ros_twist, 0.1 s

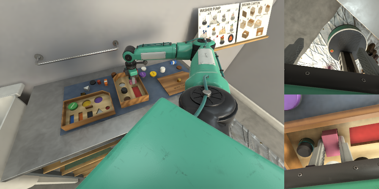R 510 -454 41, 0 0 -100, -87 49 0, 27. L 447 307 345, 0 0 -100, 0 -100 0, 110. Base. Head -50 50. Camera 90 -69 566, 42 -48 -77, -76 -64 -1

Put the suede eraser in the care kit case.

right_twist: {linear: {x: -0.007, y: -0.005, z: 0.000}, angular: {x: 0.00, y: 0.00, z: 0.00}}
right_gripper: {position: 0.041}
left_twist: {linear: {x: 0.000, y: 0.000, z: 0.000}, angular: {x: 0.00, y: 0.00, z: 0.00}}
left_gripper: {position: 0.110}
cmd_vel: {linear: {x: 0.000, y: 0.000}, angular: {z: 0.00}}
head: {pan: 0.00, tilt: 0.00}
